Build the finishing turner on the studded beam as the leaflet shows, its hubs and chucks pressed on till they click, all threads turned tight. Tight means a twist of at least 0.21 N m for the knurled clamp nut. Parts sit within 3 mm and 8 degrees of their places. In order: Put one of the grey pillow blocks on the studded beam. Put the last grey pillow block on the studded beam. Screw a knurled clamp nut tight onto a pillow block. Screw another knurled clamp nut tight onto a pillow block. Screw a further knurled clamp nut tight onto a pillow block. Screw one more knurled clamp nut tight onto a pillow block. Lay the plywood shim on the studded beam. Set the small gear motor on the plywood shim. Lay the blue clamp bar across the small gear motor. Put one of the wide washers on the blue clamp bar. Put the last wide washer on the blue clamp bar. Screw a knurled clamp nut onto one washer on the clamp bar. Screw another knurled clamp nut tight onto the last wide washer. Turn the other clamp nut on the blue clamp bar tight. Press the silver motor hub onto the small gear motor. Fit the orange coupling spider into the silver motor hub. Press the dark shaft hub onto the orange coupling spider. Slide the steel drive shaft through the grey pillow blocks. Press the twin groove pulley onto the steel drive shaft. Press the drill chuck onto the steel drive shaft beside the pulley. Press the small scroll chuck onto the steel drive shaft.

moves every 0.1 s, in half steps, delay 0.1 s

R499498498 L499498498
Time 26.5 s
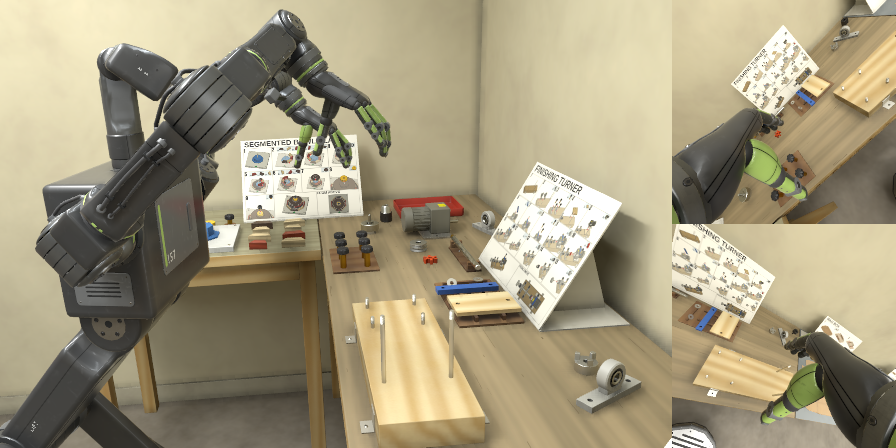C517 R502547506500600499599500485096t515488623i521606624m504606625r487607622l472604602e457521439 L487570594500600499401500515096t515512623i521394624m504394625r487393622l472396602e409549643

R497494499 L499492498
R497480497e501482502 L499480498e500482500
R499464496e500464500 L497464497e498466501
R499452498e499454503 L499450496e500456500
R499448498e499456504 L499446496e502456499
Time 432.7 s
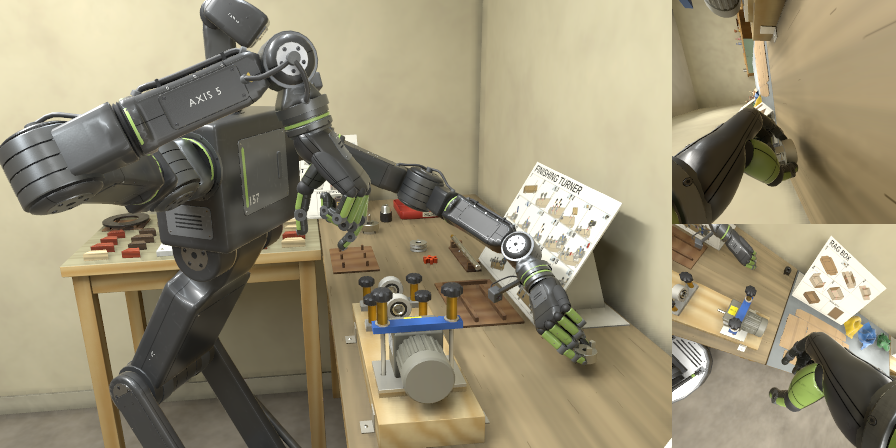C517 R492561434467594505593533485026t515518624i515575626m507544574r490540566l478539560e416532414 L602637484565567463548502588021t515479624i515430625m506456566r490460559l478460553e546582583

L477468499507478515500m500500497r500499498l500499498
L477476501505478517500
L473480502505476517500e512440486
L469478501504474520500m500499499r500499499l500499500e507462489
L467480502505472522500
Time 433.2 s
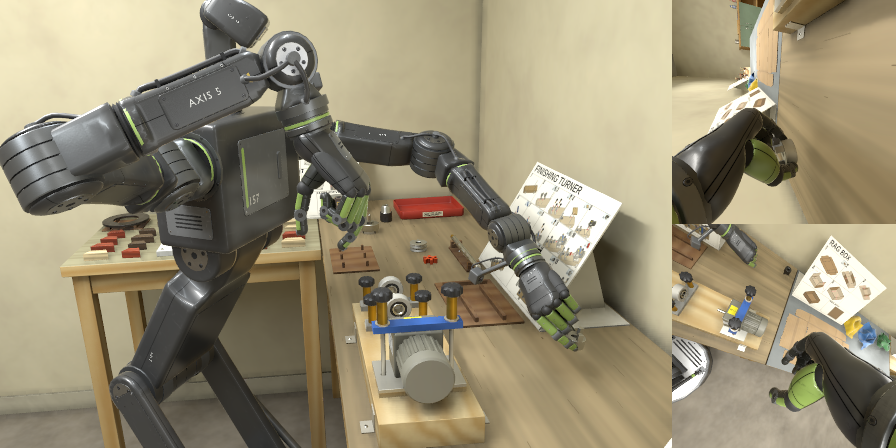C517 R492562434467594505593533485026t515518624i515575626m507544574r490540566l478539560e416532414 L595631484560578481527502596021t515479624i515430625m506456563r490459557l478459551e551564581

L467480502504472520500
L467482502504470520500
L467482502502470520500
L466482500500472521500
L467486502500472521500
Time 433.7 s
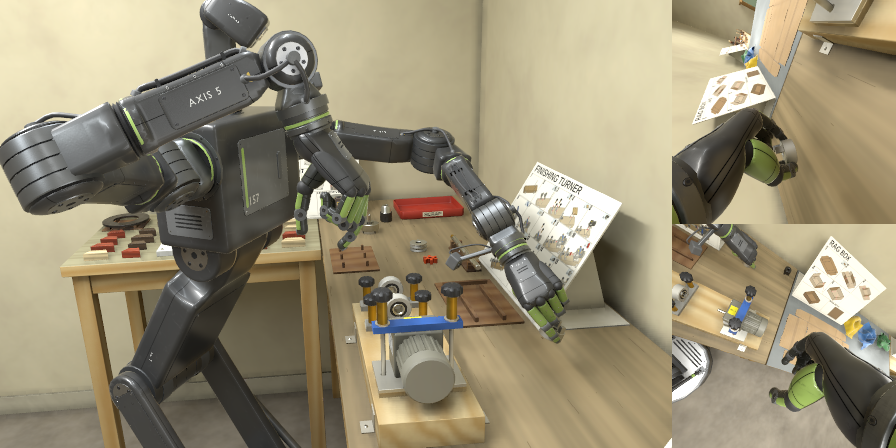C517 R492561434467594505593533485026t515518624i515575626m507544574r490540566l478539560e416532414 L587628485548588497503502600021t515479624i515430625m506455563r490458556l478458551e551563581

L467486502498470520500
L465488501498470520500
L465488503496472520500e500496494
L465490503496472520500
L466490504494472521500
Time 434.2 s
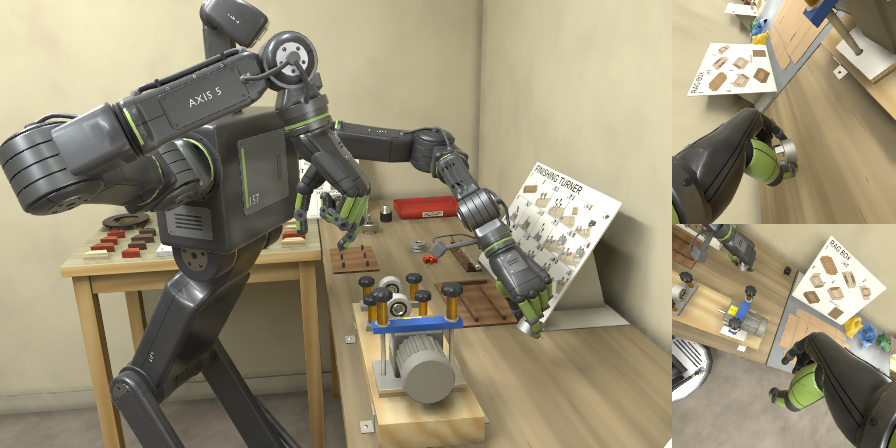C517 R492562434467594505593533485026t515518624i515575626m507544574r490540566l478539560e416532414 L577625485529595506475502597021t515479624i515430625m506455563r490458556l478458551e551563580

L465490503494472521500
L466492504493470519500
L464492505491472519500
L466492506489472518500
L466492504489470518500
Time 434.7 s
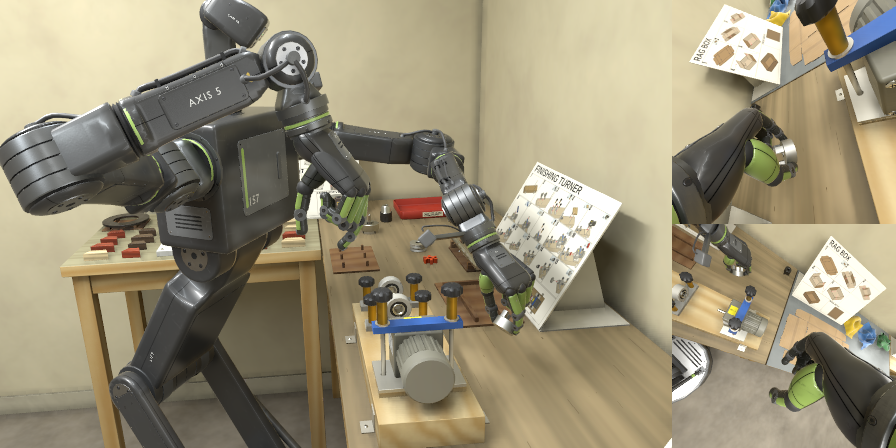C517 R492561434467594505593533485026t515518624i515575626m507544574r490540566l478539560e416532414 L567623485509600504450501586021t515479624i515430625m506455563r490458556l478458551e551564580

L466494504488472516500
L464494507488472516500e499510509
L464494507486472517500e499510509
L464496507486472515500e497518509
L464498507485472513500e496520508
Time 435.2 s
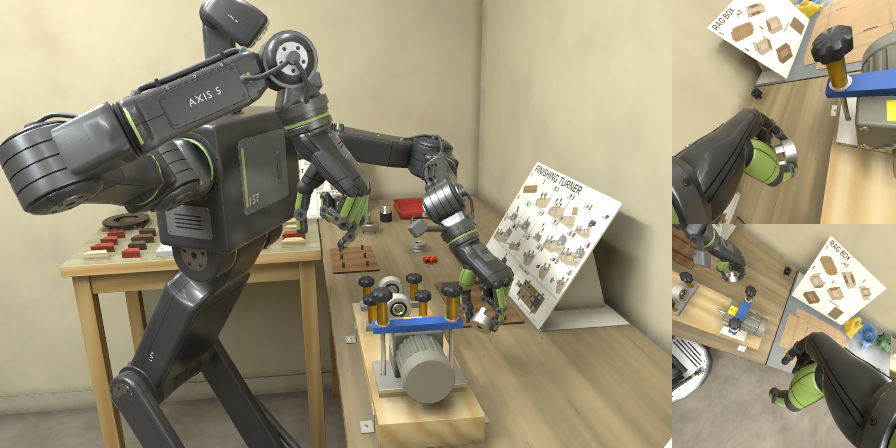C517 R492561434467594505593533485026t515518624i515575626m507544574r490540566l478539560e416532414 L556622486492599491426500567021t515479624i515430625m506455563r490458556l478458551e550569584

L464496507483470514500
L463498508483472514500
L463498508483472512500
L463498508482470510500
L461498508482470510500
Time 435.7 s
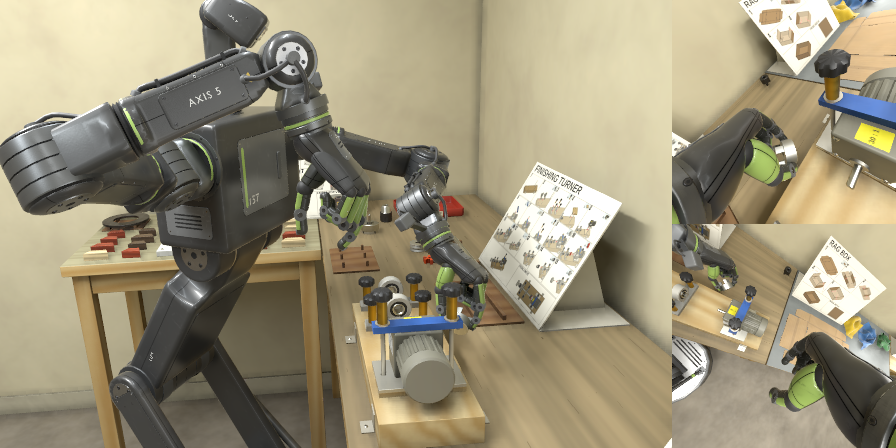C517 R492561434467594505593533485026t515518624i515575626m507544574r490540566l478539560e416532414 L547622487486596474412500547021t515479624i515430625m506455563r490458556l478458551e549575586

L460500506482472508500
L460500506481472506500
L460502506481472506500e486534494
L461502508479472507500e483534493
L461504508480472504500e480540490
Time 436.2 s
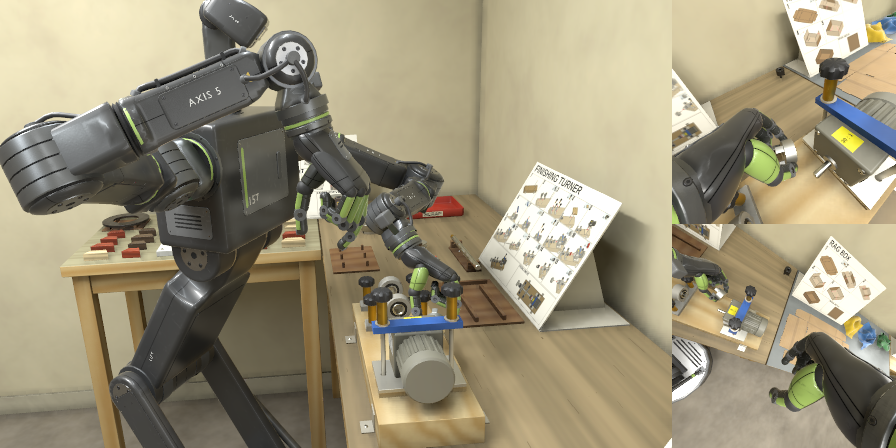C517 R492561434467594505593533485026t515518624i515575626m507544574r490540566l478539560e416532414 L537622487490588454402500521021t515479624i515430625m506455563r490458556l478458551e545585586

L460504506480472502500e476544484
L460504506480472502500e475542481
L462506506484476501500
L468508506487484500500
L477508505494492500500
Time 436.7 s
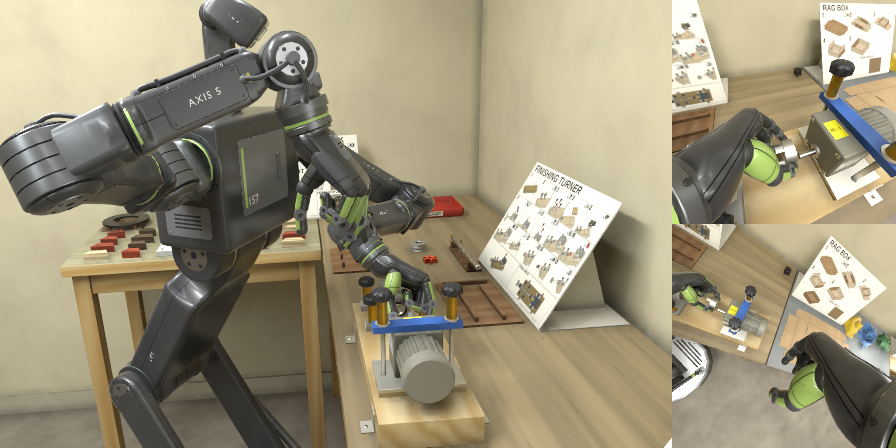C517 R492561434467594505593533485026t515518624i515575626m507544574r490540566l478539560e416532414 L527624488502579438400499496021t515479624i515430625m506455563r490458556l478458551e539596582

L487504504498496501500
hold
hold
hold
L500498500499500503500
L503498497497500511500
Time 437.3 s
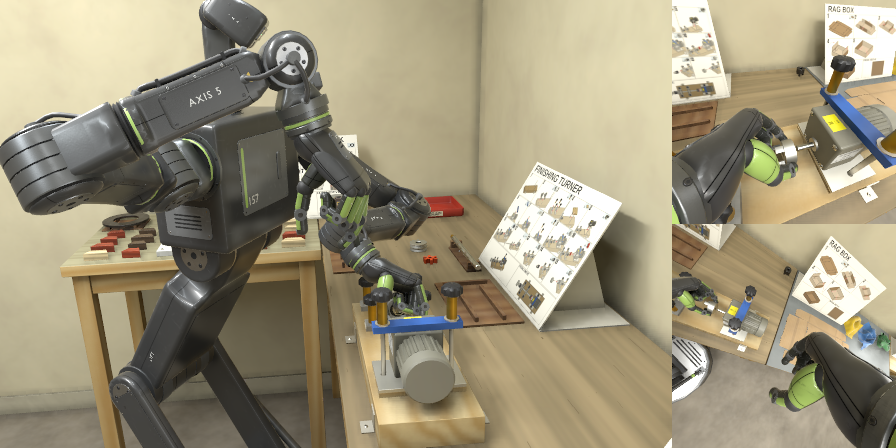C517 R492561434467594505593533485026t515518624i515575626m507544574r490540566l478539560e417532414 L525625488503577437400498493021t515479624i515430625m506455563r490458556l478458551e536599581

L505498494497500516500
L502496493
L500496494
L500498494500500500500
L500498492
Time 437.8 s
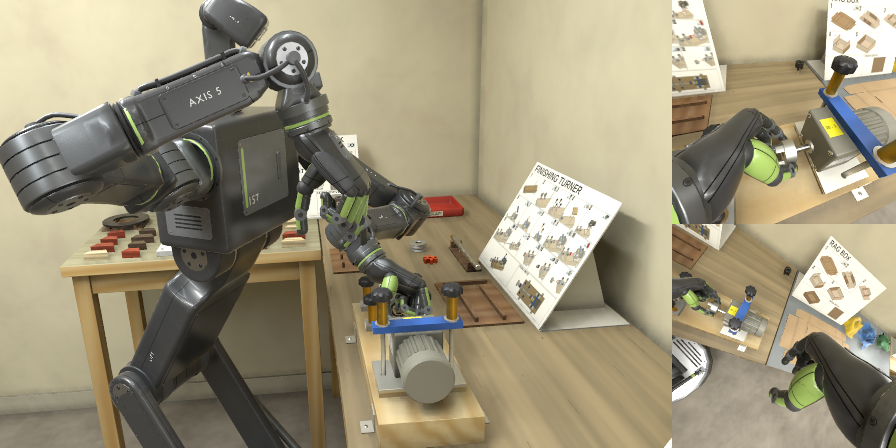C517 R492561434467594505593533485026t515518624i515575626m507544574r490540566l478539560e416532414 L525625486497577436401491493021t514479624i515430625m506455563r490458556l478458551e536599581

L500496492
L500496494t504479495r500499499
L500496494
L499496496
hold
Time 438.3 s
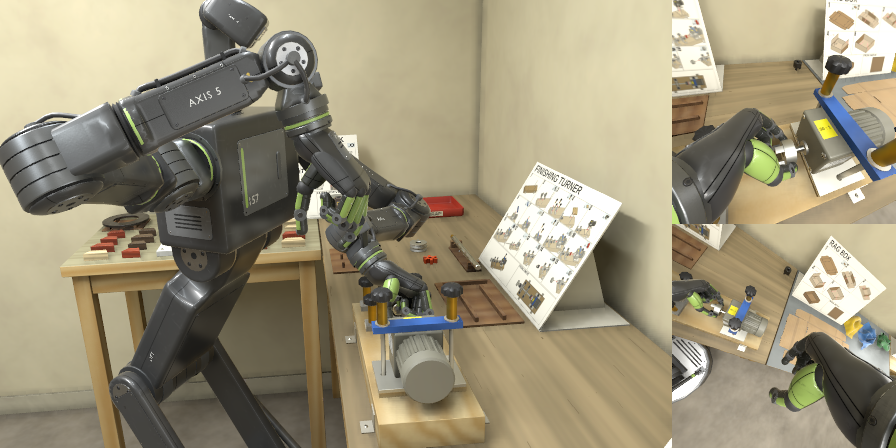C517 R492561434467594505593533485026t515518624i515575626m507544574r490540566l478539560e416532414 L526625483497577436401491493021t514479624i515430625m506455563r490457556l478458551e536599579

hold
Lt505476493i503523493r499500500
L499496498t506463486i505535486m500500501r499500501
L499498496t507458482i507540481
L500496494t507457482i507541481
L500496494i506542480m500500499e503492491
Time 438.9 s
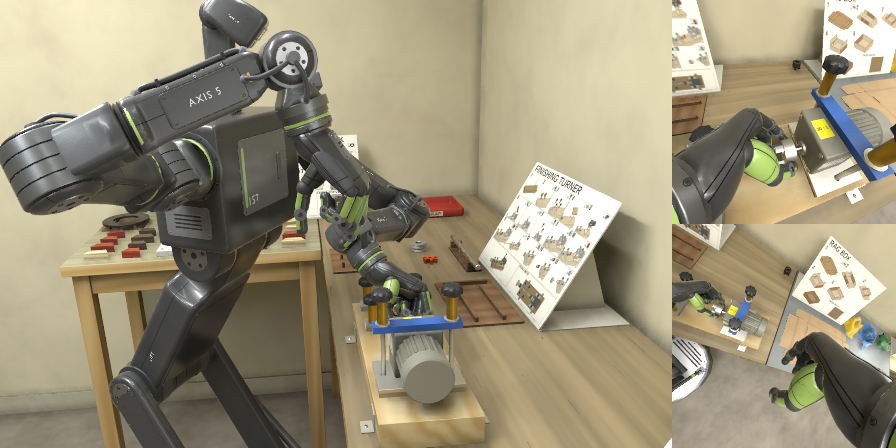C517 R492561434467594505593533485026t515518624i515575626m507544574r490540566l478539560e416532414 L525625482497577436401491493020t515477624i515430625m506455563r489457556l478458551e535599578

L500496492t506458482r500500499
L500496492
L500496492
L500494494
L500494494
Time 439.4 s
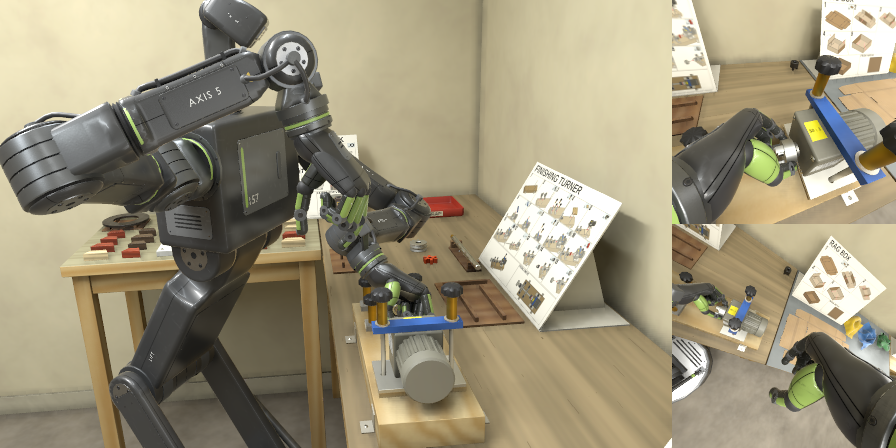C517 R492561434467594505593533485026t515518624i515575626m507544574r490540566l478539560e416532414 L526625479497577436401491493020t515477624i516430625m506455562r490457556l478458551e535598575

L500494494
L501494491
L501494489
L502496487
L501496483
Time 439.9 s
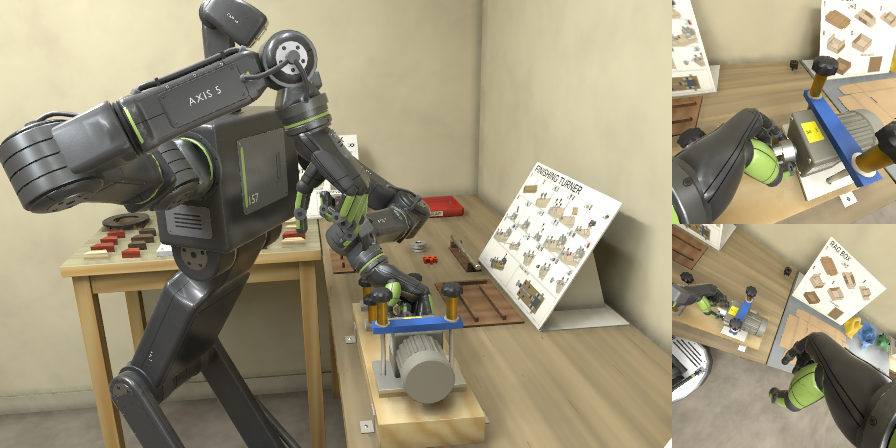C517 R492561435467594505593533485026t515518624i515575626m507544574r490540566l478539560e417532414 L526625478497577436401491493019t512477624i515430625m506455562r490457556l478458551e535598574

L500496481
L502496480
L502496479t509458482i508542480
L500496475
L502496474
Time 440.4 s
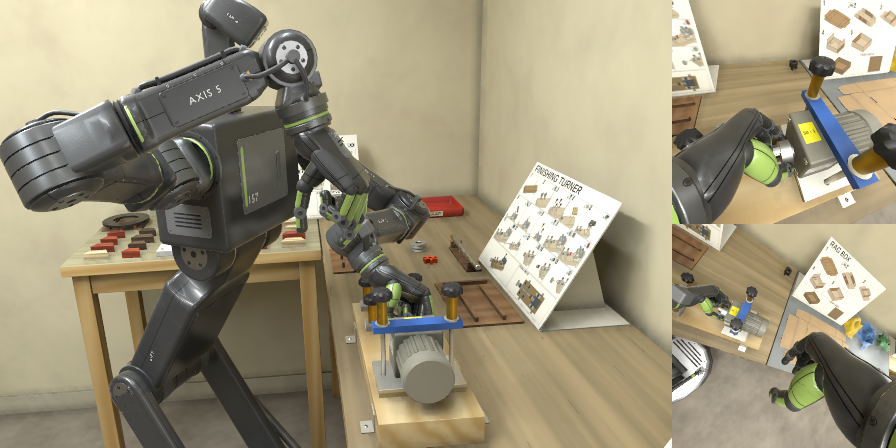C517 R492561435467594505593533484026t515518624i515575626m507544574r490540566l478539560e417532414 L526625477497577437401490493019t509477624i514430625m506455562r490457556l478458551e535598572

L499498496500500500500
L499498498497502499500
L500498494
hold
hold
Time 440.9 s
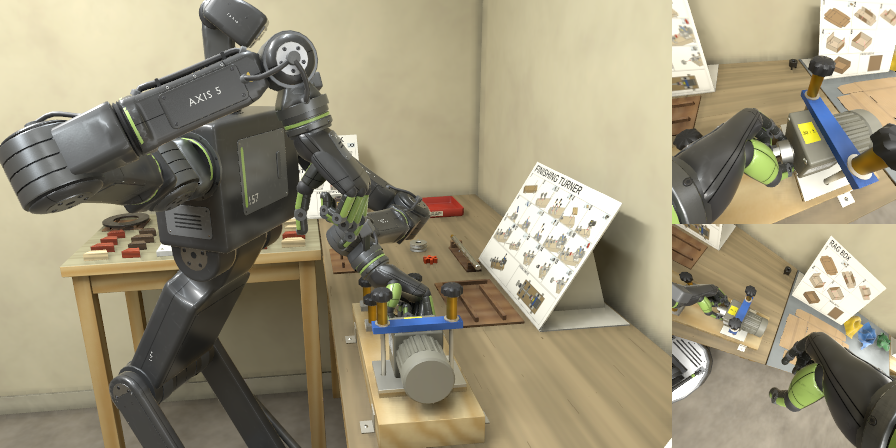C517 R492561434467594505593533484026t515518624i515575626m507544574r490540566l478539560e416532414 L526625477497577437401490493019t509477624i514430625m506455562r490457556l478458551e535599573

Lt509458482
Lt509460484i508541482
L500498494t504480495i504521494
L499498498t501500500i500499500
L498498501500500500500t500502500i500497500
Lt501503500i500496500
Lt502511500i500490500m500501503r500501502l500501502
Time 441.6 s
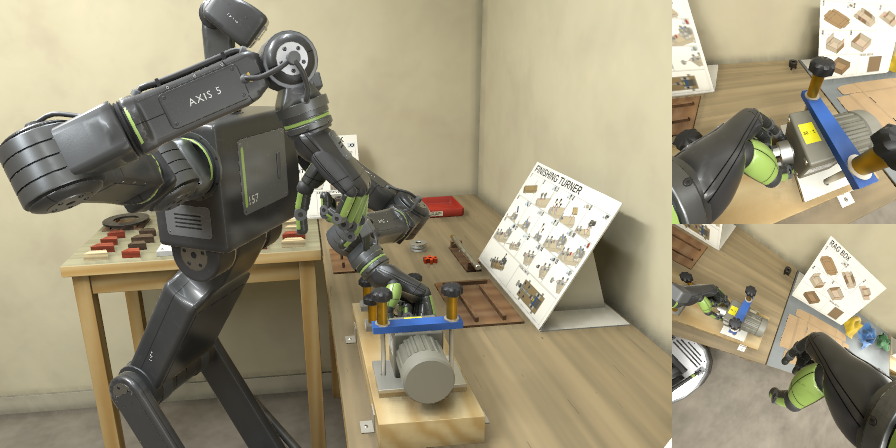C517 R492561434467594505593533484026t515518624i515575626m507544574r490540566l478539560e416532414 L526625477497577437401490493024t509480624i514427625m506455562r490457556l478458551e535599573

Lt505512500i501487500m500501506r500501504
Lt504507500i501487500m500500507r501503505l501502505
L499500503t503501500i502492499m500500506r500501506l501501504
L499496504t501498501i501497500m500500502l500500503
L500492506i500504500m500500503r500499503l500500502
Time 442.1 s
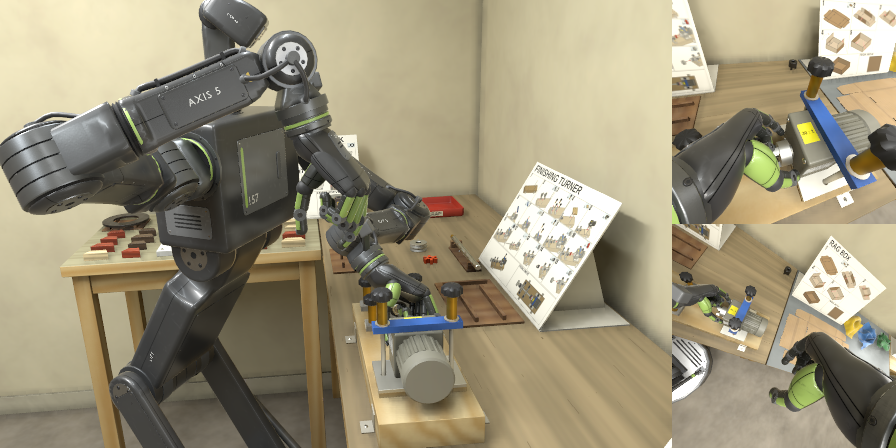C517 R492561434467594505593533484026t515518624i515575626m507544574r490540566l478539560e416532414 L526625477497577436401490493040t514490624i515413625m506456569r490460562l478460556e535599573

L500478513t501495500i500506501m500500504r500500503l501501503
L500460521t502483498i501517499m500500502r500500501l501501501
L499456523t501501500i500502500m500500502r500500501l501501502e514482506
L500462519t500505500i500498500r500500501l500500501e514482504
L500476513
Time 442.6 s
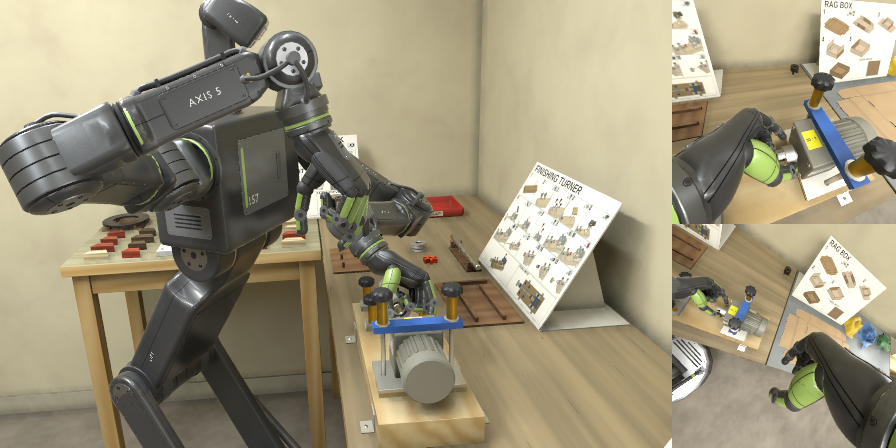C517 R492561434467594505593533485026t515518624i515575626m507544574r490540566l478539560e416532414 L526618480497577436401490493024t516479624i516424625m506456573r490459565l479461559e537596574

L500488506
hold
L499498503
Lt500501500
L502496508500502500500
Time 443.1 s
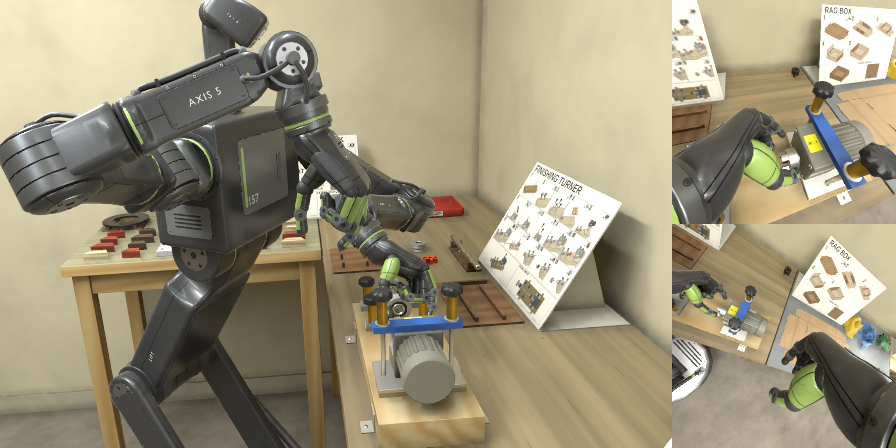C517 R492561434467594505593533485026t515518624i515575626m507544574r490540566l478539560e416532414 L526615482497577437401490493035t515487624i516419625m506456574r490460566l478461560e538595574

L507492517504502499500
L518488530510506499500
L528486544517510501500
L538486555523512499500e527462546
L541488558527516498500e527456546
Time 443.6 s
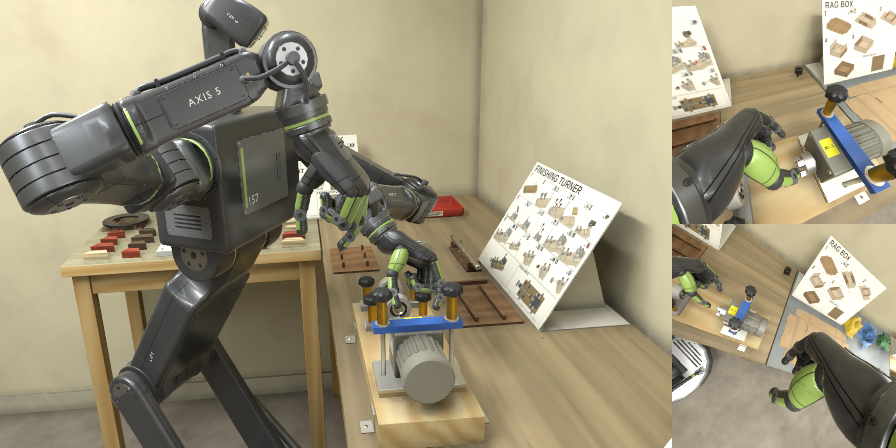C517 R492561434467594505593533485026t515518624i515575626m507544574r490540566l478539560e416532414 L531613489493583445400491498036t515488624i516419625m506456574r490460566l478461560e541592580

L539490559529518497500e523456547
L540492561530518497500e518460545
L540494561530516497500e516460543
L540496561530516495500
L539494559529516493500
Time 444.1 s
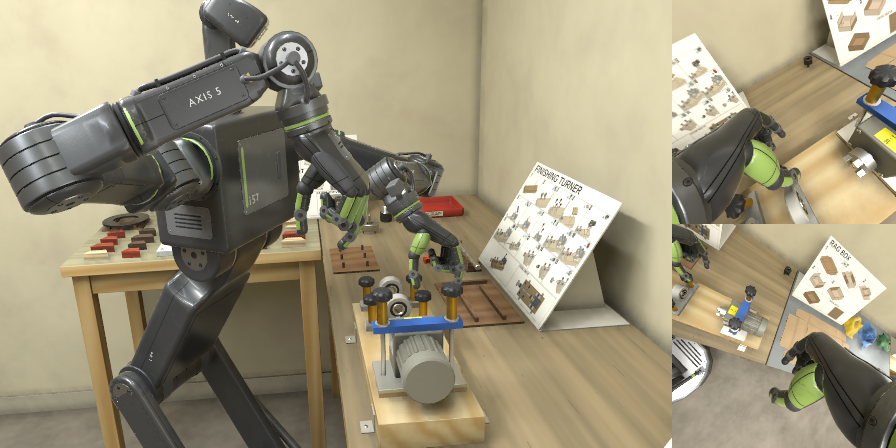C517 R492561434467594505593533485026t515518624i515575626m507544574r490540566l478539560e416532414 L542611506489595471401492511036t515488624i516418625m506456574r490460566l478461560e546581593

L539494559529516493500
L539496559527518494500
L538498559527518492500
L538498559529516491500
L538498559528516489500e499470532
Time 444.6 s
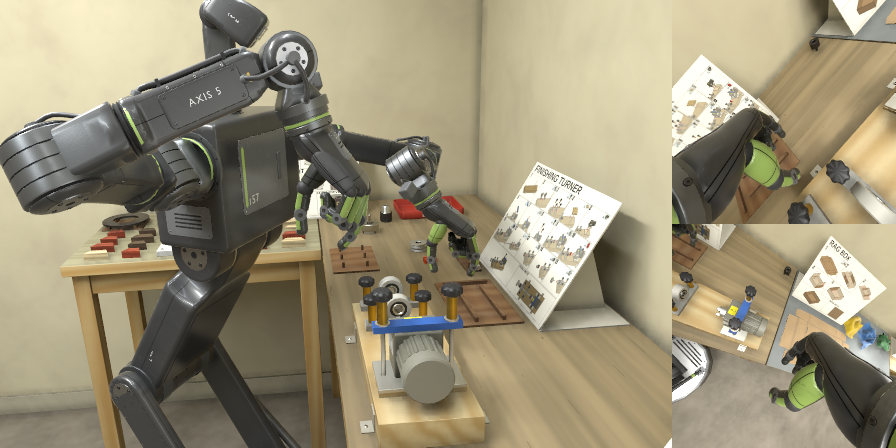C517 R492561434467594505593533485026t515518624i515575626m507544574r490540566l478539560e416532414 L553611523494600499404494526036t515488624i516418625m506456574r490460566l478461560e548572604

L540500561527516487500e498470532
L538500561527518487500
L538500561527518487500
L536500562527516485500
L536500560527516485500
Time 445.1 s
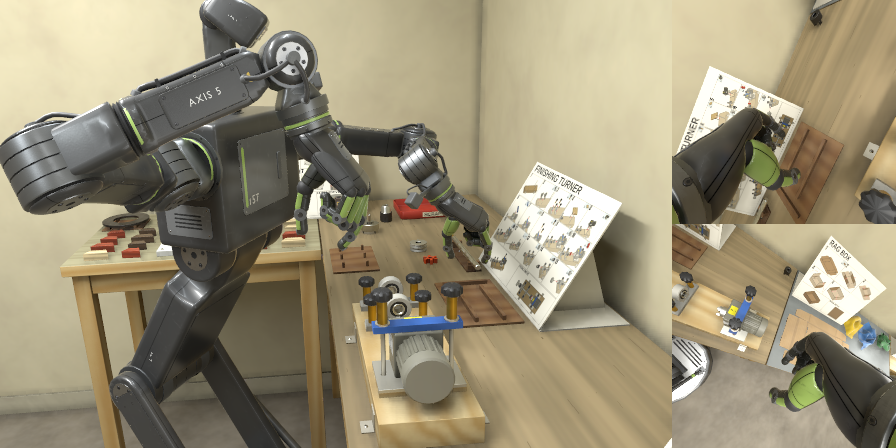C517 R492561434467594505593533485026t515518624i515575626m507544574r490540566l478539560e416532414 L564612540507597525409496540036t515488624i516418625m506456574r490460566l478461560e546566614

L536502560525516486500
L535504558524516484500
L534504561524516482500
L536504560524518482500
L536506562524518482500
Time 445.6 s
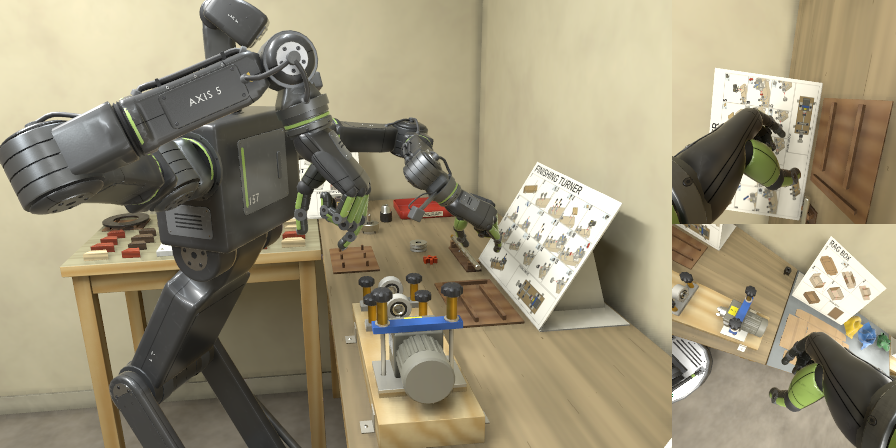C517 R492561434467594505593533485026t515518624i515575626m507544574r490540566l478539560e416532414 L575612557527586544416499554036t515488624i516418625m506456574r490460566l478461560e542563624

L534508563523516480500e477488541
L534508561523516480500
L533510557519516481500
L532514555516514484500
L525512545513510488500
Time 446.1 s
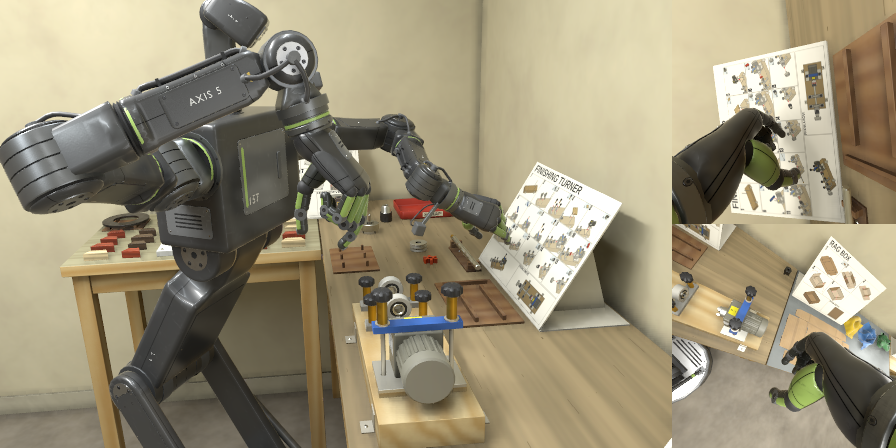C517 R492561435467594505593533485026t515518624i515575626m507544574r490540566l478539560e416532414 L586615574548569555425500566036t515488624i516418625m506456574r490460566l478461560e536561636

L515508529508506491500
L507506515
hold
L498498501
hold
hold
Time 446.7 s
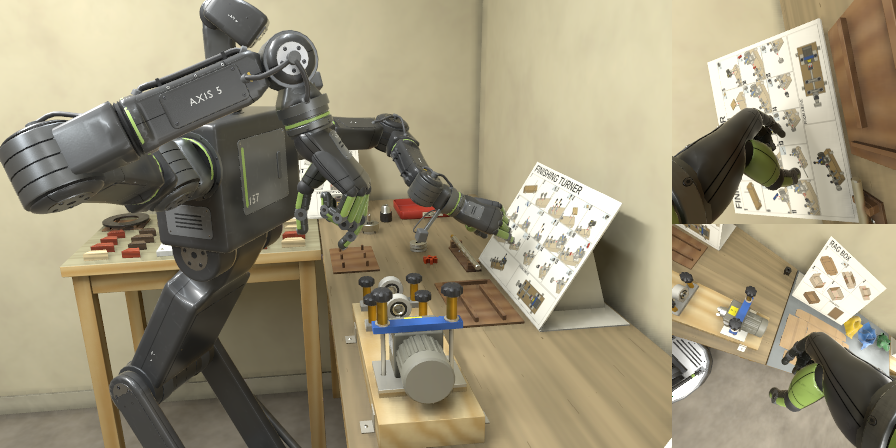C517 R492561435467594505593533484026t515518624i515575626m507544574r490540566l478539560e416532414 L589617579553563556427501569036t515488624i516418625m506456574r490460566l478461560e532561640

hold
hold
hold
L497498499
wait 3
B497500506
B489501521
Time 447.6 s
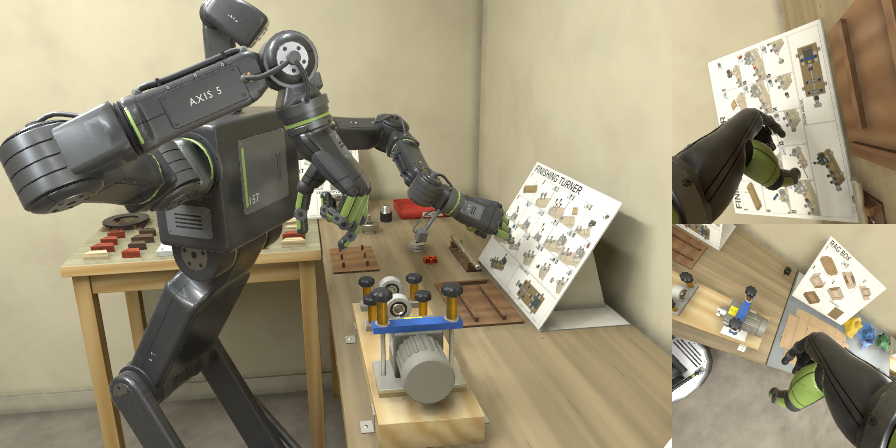C517 R492561435467594505593533485026t515518624i515575626m507544574r490540566l478539560e416532414 L589617579553564556427501569036t515488624i516418625m506456574r490460566l478461560e532561640

B479501538
B471501552
B467501558
B468501557
B474501548
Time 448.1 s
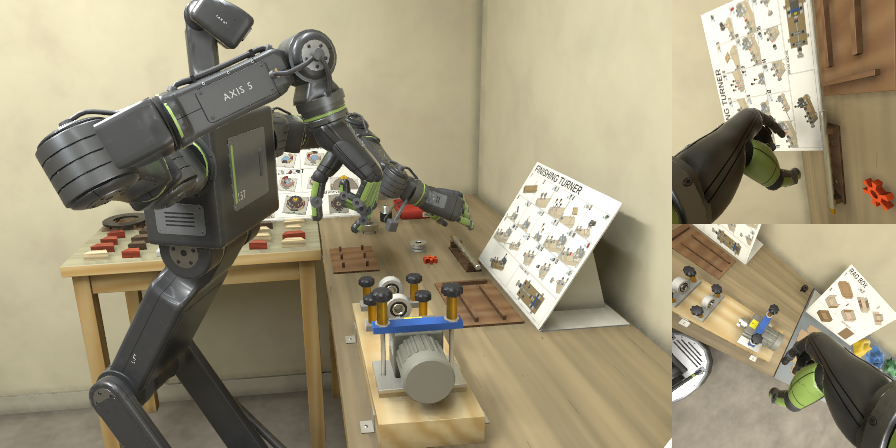C517 R497561452467594499594533500026t515518624i515575626m507544574r490540566l478539560e425532417 L568616611543563564417501555036t515488624i516418625m506456574r490460566l478461560e506561659

B483500533
B493500514
hold
hold
hold
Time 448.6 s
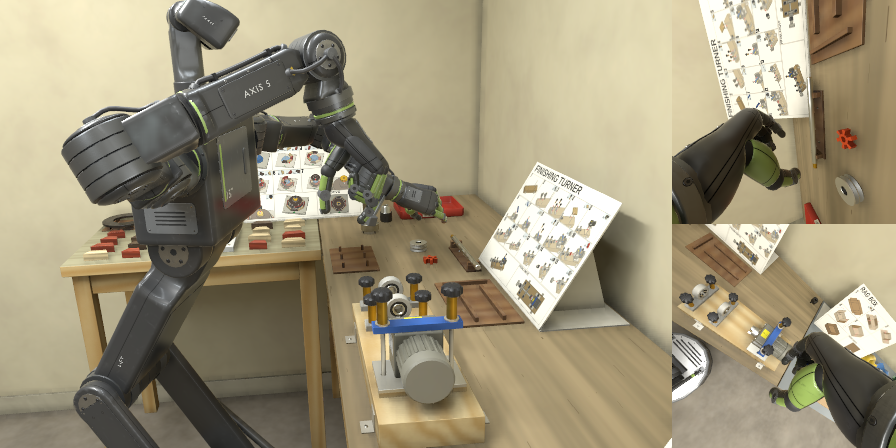C517 R500562459467594497594533508026t515518624i515575626m507544574r490540566l478539560e432532420 L558617623538564567412500548036t515488624i516418625m506456574r490460566l478461560e487561668

hold
hold
hold
hold
hold
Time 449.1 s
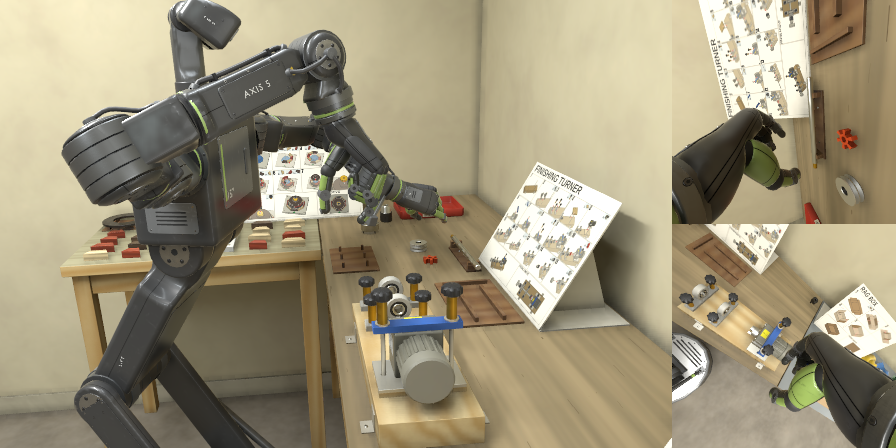C517 R499561459467594497594533508026t515518624i515575626m507544574r490540566l478539560e431532420 L557616624538563567412501548036t515488624i516418625m506456574r490460566l478461560e487561668

hold
hold
L495502504
L495512506499498498500
L495526506
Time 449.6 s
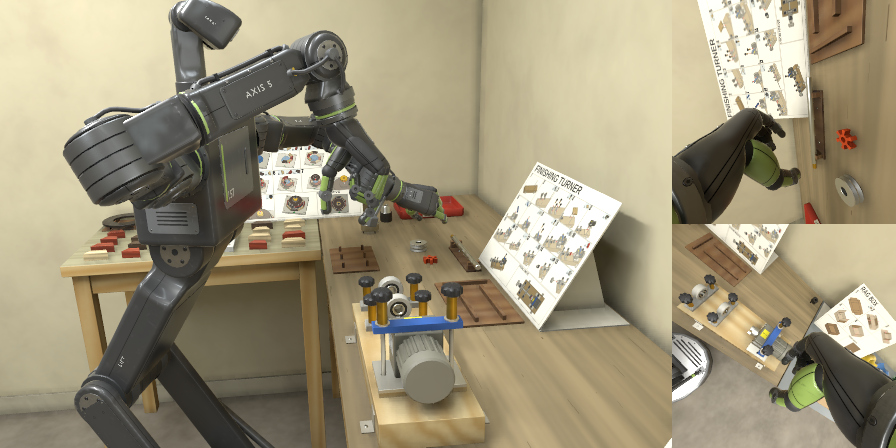C517 R500561459467594497594533508026t515518624i515575626m507544574r490540566l478539560e432532420 L558617624538563568412501548036t515488624i516418625m506456574r490460566l478461560e487561669

L495544504
L495556504
L497554505
L497548503
L496534501
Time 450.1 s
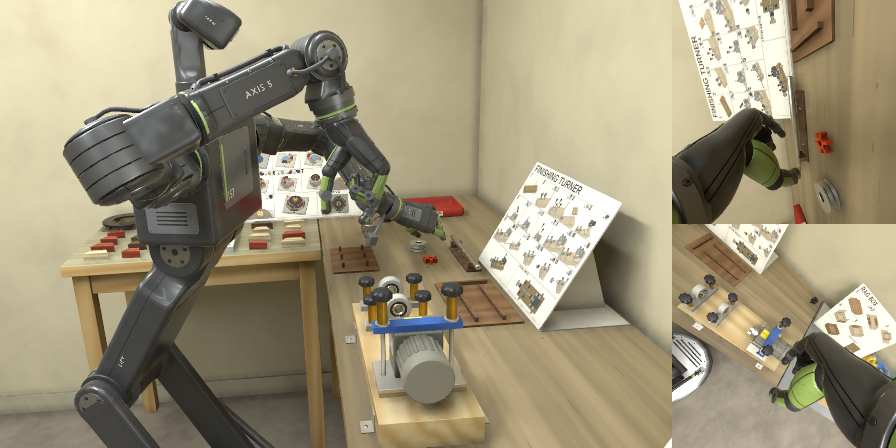C517 R500561459467594497594533508026t515518624i515575626m507544574r490540566l478539560e432532420 L557630625537563568412501547036t515488624i516418625m506456574r490460566l478461560e488566667

L496518501
L498508501
hold
hold
hold
L498504501
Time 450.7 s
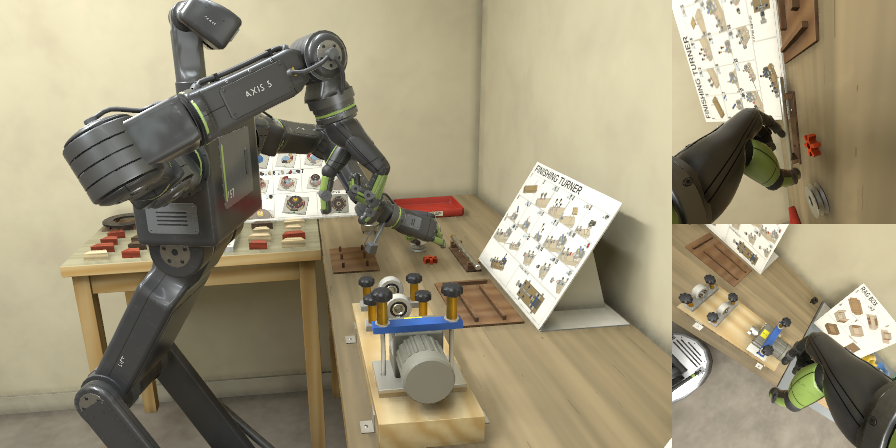C517 R500561459467594497594533508026t515518624i515575626m507544574r490540566l478539560e432532420 L557635625537563568412501547036t515488624i516418625m506456574r490460566l478461560e489568666

L498512501
L497524499
L497534499
L498536501e511510488
L498532501
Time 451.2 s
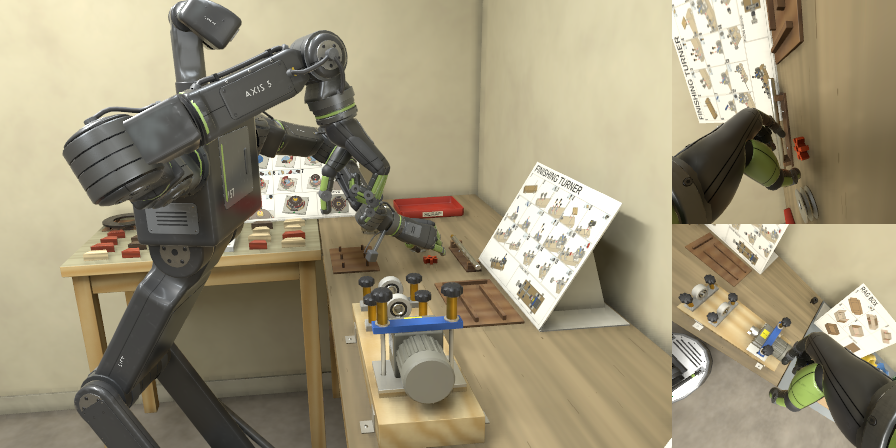C517 R500561459467594497594533508026t515518624i515575626m507544574r490540566l478539560e432532420 L557641625537563568412501547036t515488624i516418625m506456574r490460566l478461560e490571664

L498522501
L498512501
hold
L498498501
L498498501t500494500i499506500
Lt500488500i499512500
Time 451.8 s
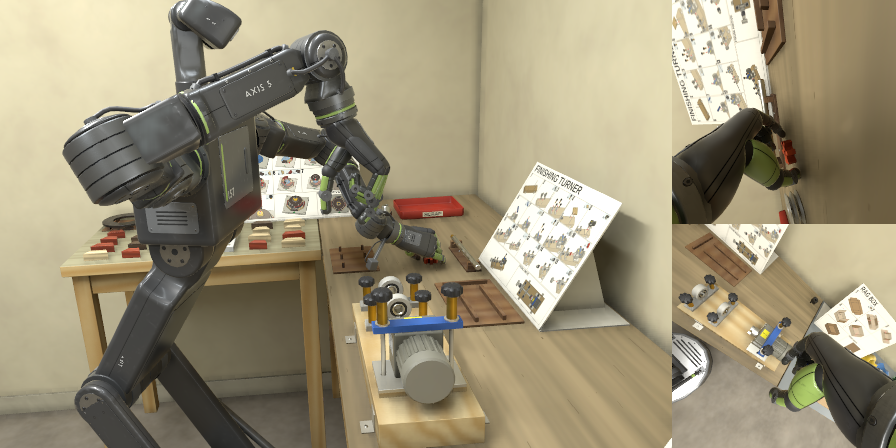C517 R500561459467594497594533508026t515518624i515575626m507544574r490540566l478539560e432532420 L557645625537563568412501547036t515488624i516418625m506456574r490460566l478461560e491573663

Lt500488500i500512500
L498498501t500490500i500511500
Lt501500500i501504500
Lt501492498i502511497m500500498r500500498l501500498
Lt502484496i503518495m500500497r500500497l501500497
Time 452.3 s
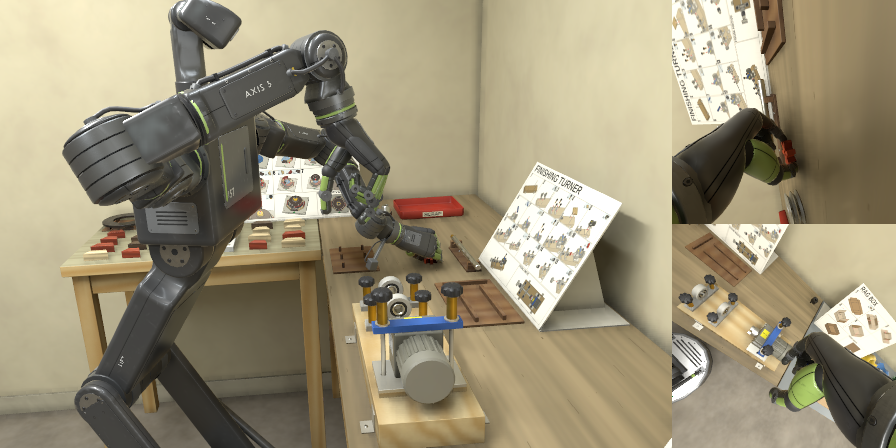C517 R500561459467594497594533508026t515518624i515575626m507544574r490540566l478539560e432532420 L557645625537563568412501547022t515479625i515428626m506456574r490460566l478461560e491573663

Lt501480495i502519494m500500497r500500497
Lt502478495i502519495m500500497r500500497l501500497
L498492501m500500497r500500497
L498482501i503520495m500500497r500500497l500500498
L499462496i503520494m500500497r500500497l500500498
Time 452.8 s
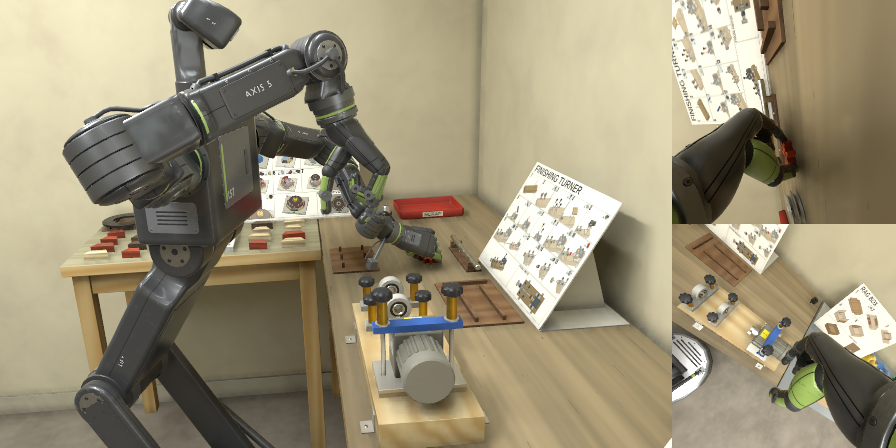C517 R500561459467594497594533508026t515518624i515575626m507544574r490540566l478539560e432532420 L557645625537563568412501547021t515479624i515430625m507456569r490460562l479461556e491573663

L498442492498498501500
L495422485495496504500m500500497r500499497l500499498
L493412477491496505500
L491410463484494509500
L489414451478492511500m500499498r500499499l500499499e517468493
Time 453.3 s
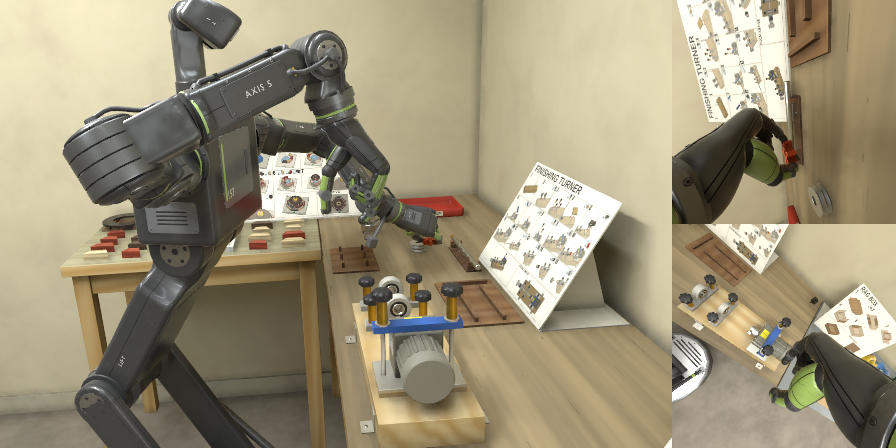C517 R500561459467594497594533508026t515518624i515575626m507544574r490540566l478539560e432532420 L556629622535567566411501546020t515479624i516430625m507456565r490459558l479460553e489567666

L488422441476492512500
L485430433474490512500
L483438426474490510500r499499499l500499499
L482444422474490510500
L481452418472490511500
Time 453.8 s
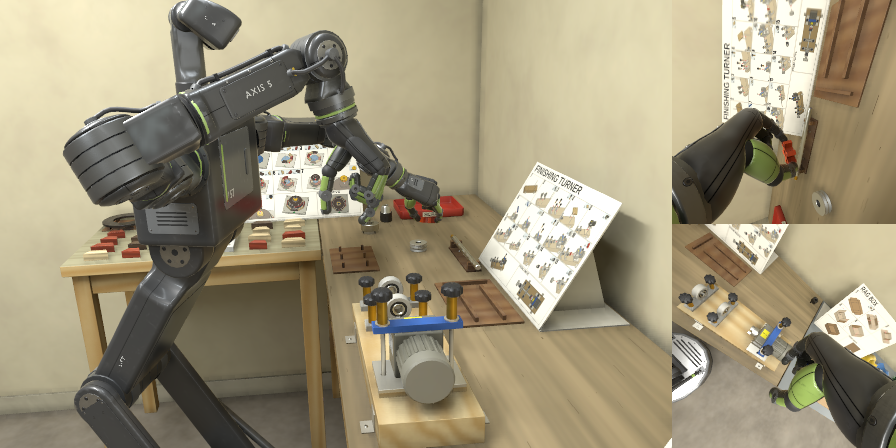C517 R500561459467594497594533508026t515518624i515575626m507544574r490540566l478539560e432532420 L552609604522583551408501538021t515479624i516430625m507455563r490458557l478459551e496560662

L479456414471490509500e543492455
L479464412471490509500e542490453
L479468412471490509500
L478474410471488509500
L478478409471490507500
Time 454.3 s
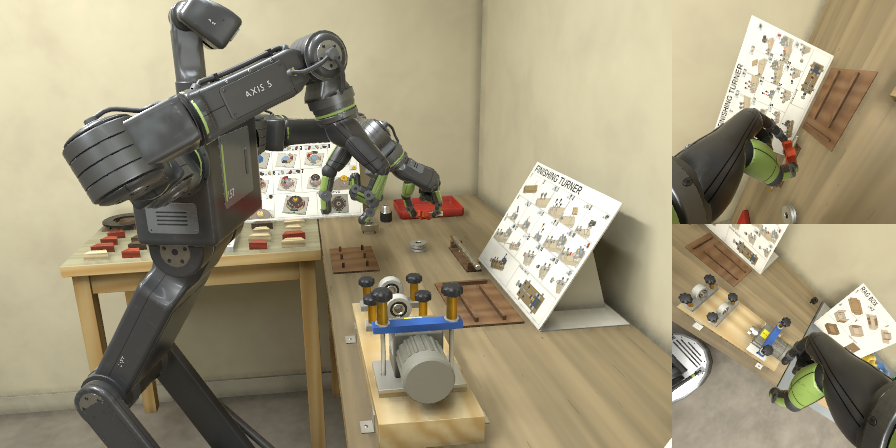C517 R500561459467594497594533508026t515518624i515575626m507544574r490540566l478539560e431532420 L546598577509596526404502528021t515479624i516430625m507455563r490458556l478458551e509559646

L476482409471490507500
L475486407471490507500e530506442
L475492407470490505500
L477494407470490503500
L478500409470490503500
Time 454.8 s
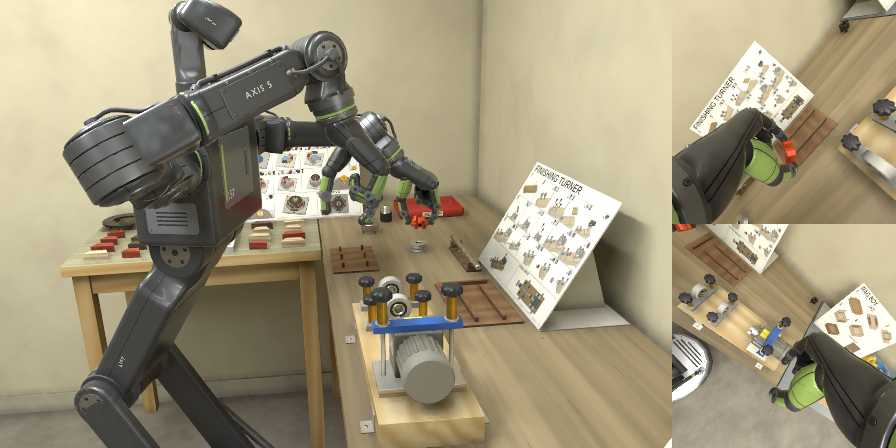C517 R500561459467594497594533508026t515518624i515575626m507544574r490540566l478539560e431532420 L540595553502600502402502519021t515479624i516430625m507455563r490458556l478458551e516561632

L476504409470490503500
L476508409470490503500
L476512411470490503500e505532442
L474516412469490501500e500534441
L475522414468490499500e495538439
